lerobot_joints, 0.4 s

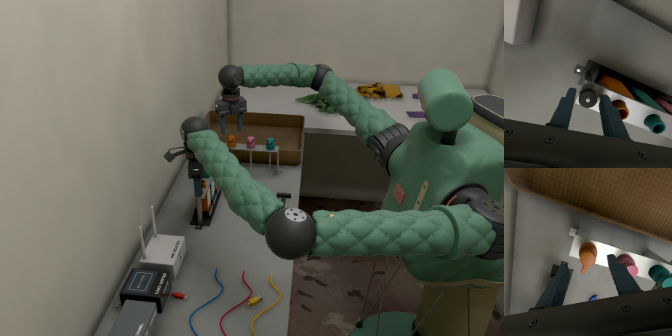R joints -21 97 38 115 103 -102 -69, 580 -569 179, 0 0 -100, -99 -16 0, 56. L joints 99 3 -86 80 -83 96 -114, 760 -246 133, 0 0 -100, -20 -98 0, 35. Torso joints 478. Camera 916 1032 948, -22 -84 -50, -97 25 0
{"right_j1.pos": -21.3, "right_j2.pos": 97.3, "right_j3.pos": 38.2, "right_j4.pos": 115.0, "right_j5.pos": 102.9, "right_j6.pos": -101.8, "right_j7.pos": -69.2, "right_grip.pos": 51, "left_j1.pos": 98.7, "left_j2.pos": 3.2, "left_j3.pos": -85.9, "left_j4.pos": 80.0, "left_j5.pos": -82.9, "left_j6.pos": 95.6, "left_j7.pos": -114.0, "left_grip.pos": 32, "t1.pos": 477.7}

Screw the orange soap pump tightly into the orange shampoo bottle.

{"right_j1.pos": -21.5, "right_j2.pos": 97.1, "right_j3.pos": 38.0, "right_j4.pos": 115.2, "right_j5.pos": 102.6, "right_j6.pos": -101.5, "right_j7.pos": -69.2, "right_grip.pos": 51, "left_j1.pos": 99.0, "left_j2.pos": 3.3, "left_j3.pos": -85.6, "left_j4.pos": 80.0, "left_j5.pos": -82.6, "left_j6.pos": 96.0, "left_j7.pos": -114.8, "left_grip.pos": 33, "t1.pos": 477.8}
